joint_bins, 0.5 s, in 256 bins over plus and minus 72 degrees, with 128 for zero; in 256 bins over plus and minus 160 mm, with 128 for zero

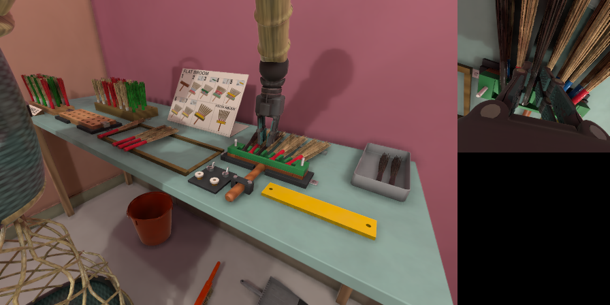R joints 135 26 13 102 -43 -43 11, 754 -316 72, 0 0 -100, 25 -97 0, 19. Torso joints 619. Base. Camera 175 -690 355, 65 62 -45, 70 -72 2

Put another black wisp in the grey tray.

126 127 127 128 128 131 128 43 128 128 128 128
